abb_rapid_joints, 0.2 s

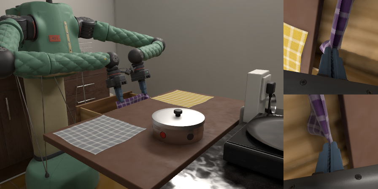R joints 75 31 -92 117 56 -86 -2, 668 3 800, 29 -1 -96, 96 0 29, 2. L joints 67 53 -83 124 56 -82 -18, 668 190 803, 29 -1 -96, -96 0 -29, 2. Torso joints 620. Base. Camera 1535 -809 1146, -64 72 -26, 75 66 -2
T_ROB_R: MoveAbsJ [74.8,31.4,-92.5,117.5,56.0,-86.3,-1.8], vmax, fine, tool0;
T_ROB_R: g_MoveTo 2.4;
T_ROB_L: MoveAbsJ [67.1,52.6,-83.1,124.0,55.7,-82.4,-17.9], vmax, fine, tool0;
T_ROB_L: g_MoveTo 2.4;
Set_torso [620.1];
Set_base [0.0,0.0,0.0];

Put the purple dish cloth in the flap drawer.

T_ROB_R: MoveAbsJ [74.5,31.2,-93.1,116.5,53.6,-85.5,-2.0], vmax, fine, tool0;
T_ROB_R: g_MoveTo 3.2;
T_ROB_L: MoveAbsJ [66.5,52.1,-83.4,123.0,53.3,-81.3,-18.0], vmax, fine, tool0;
T_ROB_L: g_MoveTo 3.2;
Set_base [-0.2,0.0,0.0];
